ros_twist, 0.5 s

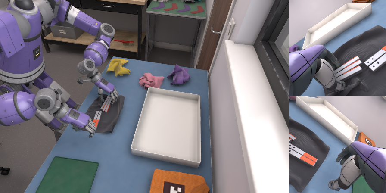R 430 -293 72, -1 0 -100, 99 13 -1, 56, tips 15 11 124, 21 82 126, 4 82 125, -12 83 122. L 438 -47 19, 0 -7 -100, -100 -2 0, 42, tips 14 -18 125, 21 -75 125, 4 -75 125, -13 -76 122. Base. Camera 790 -712 762, -15 71 -69, 97 24 3

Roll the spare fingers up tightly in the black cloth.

right_twist: {linear: {x: -0.001, y: 0.013, z: -0.003}, angular: {x: 0.00, y: 0.00, z: 0.00}}
right_gripper: {position: 0.053}
right_thumb: {thumb_x: 0.000, thumb_y: 0.006, thumb_z: 0.000}
right_index: {index_x: 0.000, index_y: -0.003, index_z: 0.000}
right_middle: {middle_x: 0.000, middle_y: -0.003, middle_z: 0.000}
right_ring: {ring_x: 0.000, ring_y: -0.004, ring_z: 0.000}
left_twist: {linear: {x: 0.000, y: 0.001, z: 0.019}, angular: {x: 0.00, y: 0.00, z: 0.00}}
left_gripper: {position: 0.046}
left_thumb: {thumb_x: 0.002, thumb_y: -0.002, thumb_z: 0.000}
left_index: {index_x: 0.000, index_y: 0.000, index_z: 0.000}
left_middle: {middle_x: 0.000, middle_y: 0.000, middle_z: 0.000}
left_ring: {ring_x: 0.000, ring_y: 0.000, ring_z: 0.000}
cmd_vel: {linear: {x: 0.000, y: 0.000}, angular: {z: 0.000}}
